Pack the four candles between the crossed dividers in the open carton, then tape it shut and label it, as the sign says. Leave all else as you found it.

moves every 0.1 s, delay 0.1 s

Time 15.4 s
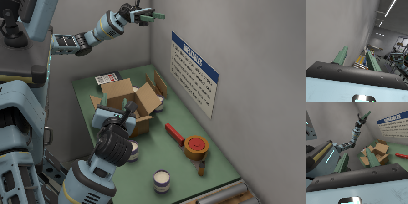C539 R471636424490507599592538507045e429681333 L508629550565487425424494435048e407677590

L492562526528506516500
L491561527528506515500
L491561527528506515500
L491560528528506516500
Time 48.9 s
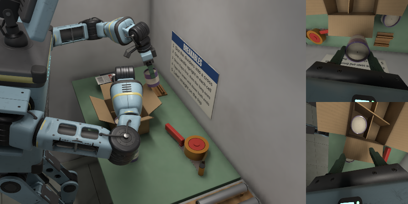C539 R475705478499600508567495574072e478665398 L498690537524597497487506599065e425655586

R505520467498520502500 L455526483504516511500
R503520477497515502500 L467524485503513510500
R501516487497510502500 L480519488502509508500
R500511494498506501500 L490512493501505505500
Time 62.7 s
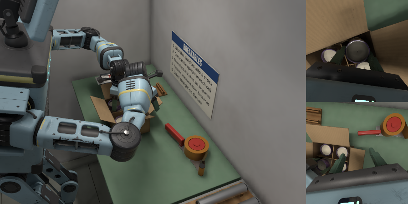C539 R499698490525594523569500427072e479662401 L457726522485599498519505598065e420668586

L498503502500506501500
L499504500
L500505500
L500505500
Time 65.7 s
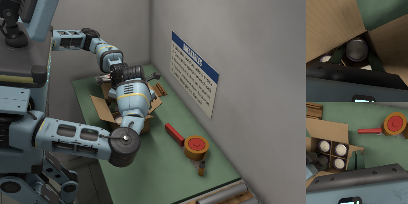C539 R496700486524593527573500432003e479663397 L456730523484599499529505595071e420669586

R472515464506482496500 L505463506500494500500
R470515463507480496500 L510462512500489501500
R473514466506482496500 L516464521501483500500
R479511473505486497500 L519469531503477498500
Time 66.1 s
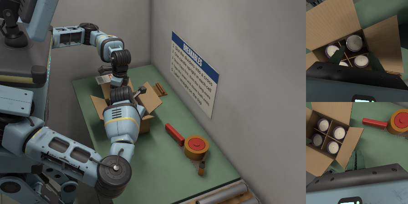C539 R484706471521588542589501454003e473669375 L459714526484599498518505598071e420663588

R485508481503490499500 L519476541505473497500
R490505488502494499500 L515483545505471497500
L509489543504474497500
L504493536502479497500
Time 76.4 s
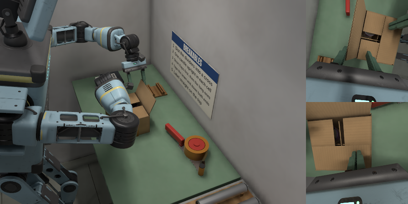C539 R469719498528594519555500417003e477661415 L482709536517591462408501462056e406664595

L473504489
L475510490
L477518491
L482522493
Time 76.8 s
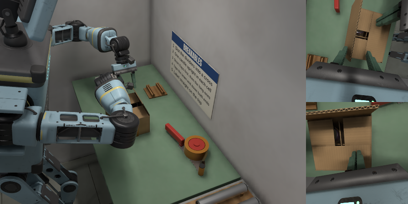C539 R469719498528594519555500417003e477661415 L469711531516591462407501462056e398664599

L487523496
L492521498
L496516499
L498511500
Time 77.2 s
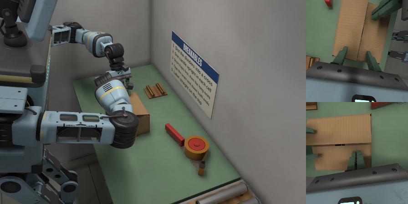C539 R469719498528594519555500417003e477661415 L465718529516591462407500463056e396666599

hold
hold
R498497500
R497492498e502492499
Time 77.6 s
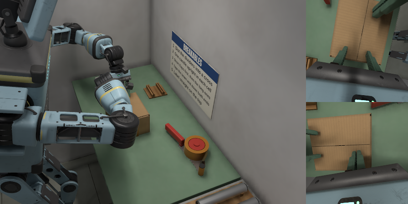C539 R469719498528594519555500416003e477661415 L465720529516591462407500463056e396667599

R495483494500499502500
R493477488501497505500
R490474477501493510500
R488474467502489516500
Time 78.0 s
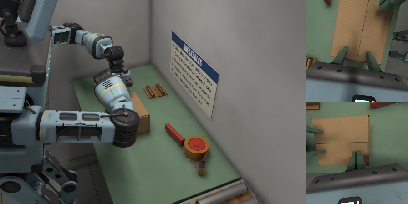C539 R467713495525595520557502418003e479657412 L465720529516591462407500463056e396667598

R486477456503486521500
R484480448503483525500
R483480443503482528500
R483479443503482528500
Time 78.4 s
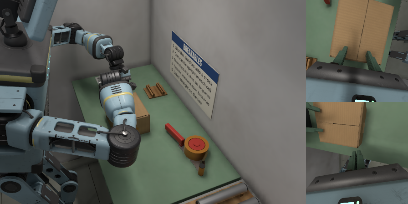C539 R461703478493597525568523430003e479656388 L465720529516591462407500463056e396667598

R484481449503483525500
R487484456502485521500
R491488468501489516500
R494492479501493511500
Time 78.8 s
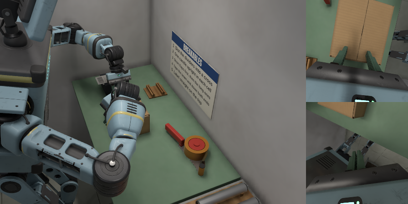C539 R455694456454586523569551449003e473658367 L465720529516591462407500463056e396667598

R496496490
hold
hold
hold
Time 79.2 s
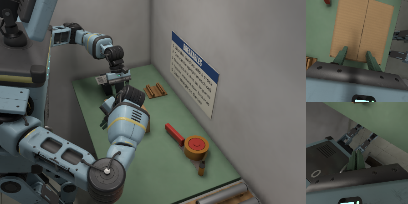C539 R453692450445581521567558454003e471658363 L465720529516591462407500463056e396667598

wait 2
L500503499 B500500501
L501503498500501501500 B499501503
L503503497 B499501504
L504503496500501501500 B498501506
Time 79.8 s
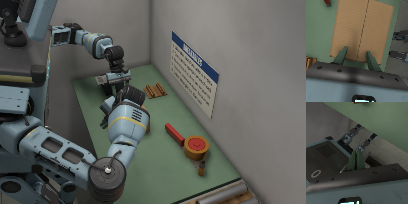C539 R453692451445581520567558454003e471658364 L465720529515591462407500463056e395667598

L505503495500502501500 B498501508
L507503494 B497501509
L508503493500502501500 B497501511
L509503491500503500500 B497502513
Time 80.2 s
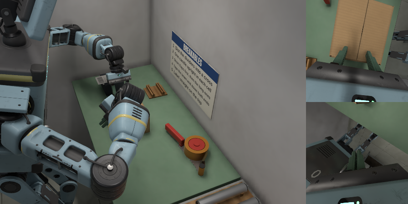C539 R452692453444581519569558456003e473658367 L464720529515591461407499462056e394669597

L510503490501503500500e516502494 B497502514
L511503490501503501500 B496502515
L513503489500504501500 B495502516
L514503488500504501500 B495502518
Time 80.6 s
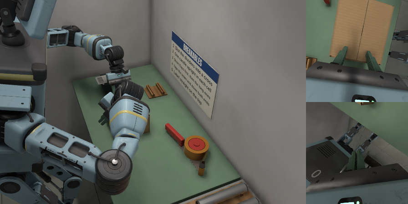C539 R451692457443581516570558459003e475659371 L464720529515591462407500463056e394670596

L514503487500504500500 B495503519
L515503486500504500500 B495503520
L516503485500504501500 B495503521
L517503485501505501500 B494503522
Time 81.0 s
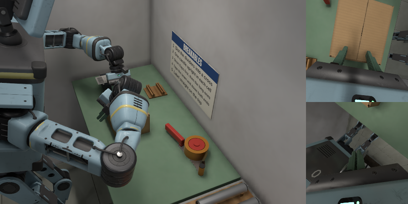C539 R448692462442581513573558464003e478658379 L464720529515591461407499463056e391672592

L518503484501505500500 B494503523
L518503484500505500500 B494503524
L518503484500505501500 B494503524
L519503483500505501500 B493503524
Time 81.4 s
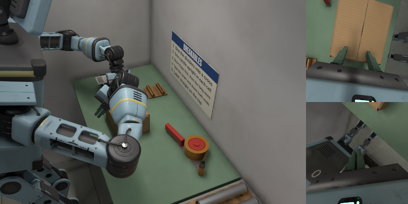C539 R445692467442581509575558468003e480658385 L464720529515591461407499463056e390673590

L519503483501505500500 B493503524
L519503483501505500500 B493503525
L519503483500505500500 B494504524
L519503483500505501500 B494504525
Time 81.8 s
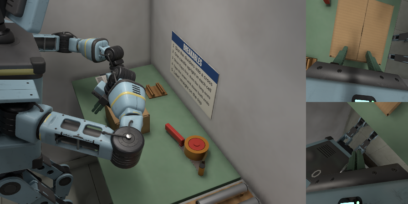C539 R441692472441581505577558474003e482658393 L464720529515591462407500463056e387674585

L519503483500505501500 B494503524
L519503484501504500500 B493503524
L519503484501504500500 B493503524
L518503485500504500500 B494503523
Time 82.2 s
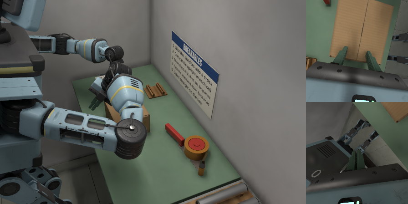C539 R437692478441581500579558480003e484658404 L464720529515591462407500463056e384673578

L517503485500505500500 B495503522
L516503486501504501500 B495503521
L516503487501504501500 B495503520
L515503488501504500500 B495503520
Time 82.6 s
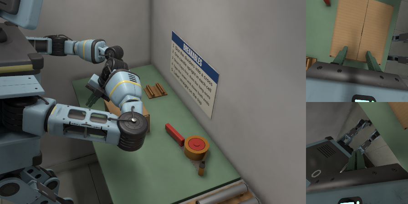C539 R433692483441581497580558485003e485658410 L464720529515591461407499463056e383673574

L514503489500503500500 B495502518
L513503490500503500500 B495502517
L512503491501503501500 B496502515
L511503491501503501500 B496502514
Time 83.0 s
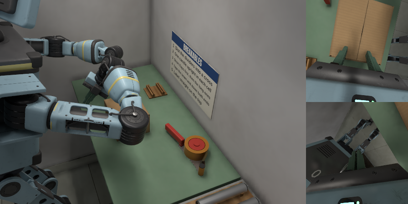C539 R430692486441581493581558489003e485658416 L464720529515591461407500462056e381672569

L510503492501503500500 B496502513
L509503493 B497502511
L507503494500502501500 B498501510
L506503496500502501500 B498501508
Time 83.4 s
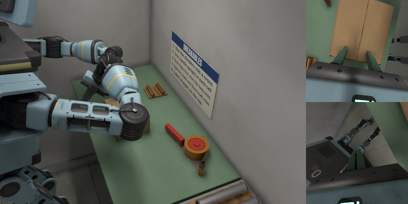C539 R427692489442581491581558492003e485658422 L464720529515591461407499462056e380670564

L505503497 B498501506
L503503498501501500500 B499501504
L502503499 B499500503
hold
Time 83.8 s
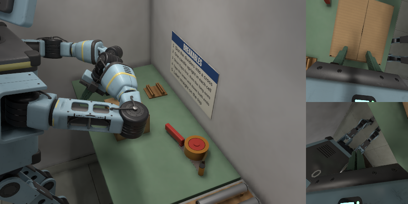C539 R426692489442581490581558493003e485658423 L464720529515591461407500463056e379670562

hold
hold
hold
R508503499501499499540 L500500500500500500500
R517506498503498498540 L500501500
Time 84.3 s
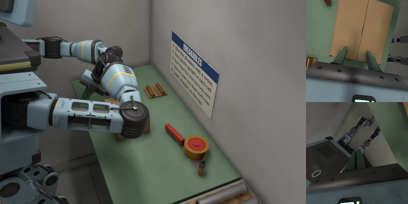C539 R426692489442581490581558494003e485658423 L464720529515591462407500462056e379670562

R530511496505497497540
R542515495507495495500
R555519493510493493500
R562521493511492492500 L500503500
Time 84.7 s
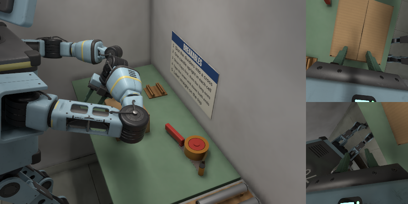C539 R438696488446584494584554501050e485659417 L464719529516591461407500462056e379670563

R565523492511492492500
R565524492511492492500
R564523492512493492500
R565523493512493492500
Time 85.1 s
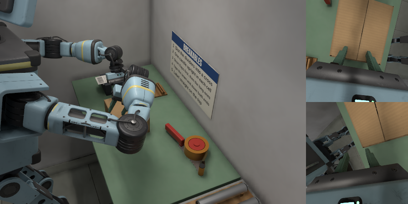C539 R465706485456590502588543520050e484659407 L464720529516591461407500462056e379670563

R565522493512492492500
R565522493511492492500
R564522493511492492500
R563522494512492492500e500503506
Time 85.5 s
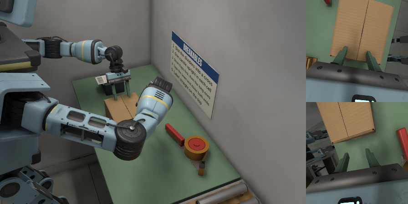C539 R493715481465593514589528536050e483661402 L464720529516591461407500462056e379670563

R561521494512493492500
R560520495511493492500
R554519496509493493500
R544515497508495494500
